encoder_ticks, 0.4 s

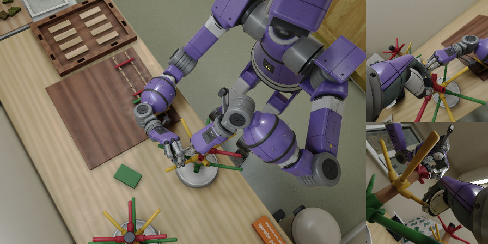R joints 54 14 -24 77 127 -58 -107, 551 41 173, 37 87 -31, -19 40 90, 5, tips 15 36 124, 24 56 125, 7 57 125, -10 43 56. L joints 107 36 -63 113 72 -98 56, 471 64 258, -17 1 -99, -95 26 17, 22, tips 15 -25 124, 24 -60 124, 6 -64 124, -10 -43 56. Torso joints 458. Base. Camera 817 237 1266, -32 -25 -92, -72 69 6
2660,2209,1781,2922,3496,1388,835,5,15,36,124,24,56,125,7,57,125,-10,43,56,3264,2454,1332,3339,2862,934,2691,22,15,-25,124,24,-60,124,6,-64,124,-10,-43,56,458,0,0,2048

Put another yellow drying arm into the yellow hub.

2644,2212,1779,2944,3491,1394,839,0,20,63,112,21,43,119,6,45,119,-10,43,56,3260,2454,1328,3337,2862,935,2689,8,18,-53,114,21,-52,122,6,-53,121,-10,-43,56,458,0,0,2048
